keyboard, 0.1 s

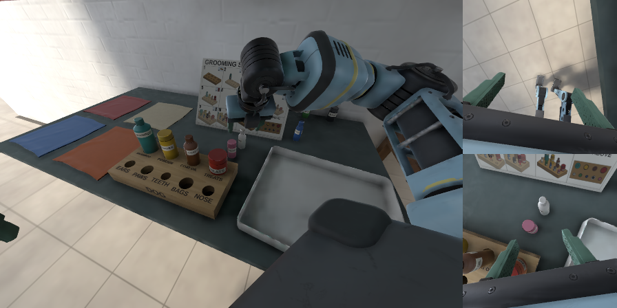R 38 248 403, -7 87 50, 99 -1 14, 72. L -363 223 55, 0 100 0, 81 0 58, 110. Base. Head -35 41. Camera 403, 0 66 75, 100 0 0

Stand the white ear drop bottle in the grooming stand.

R> d1 f8 w14 e3
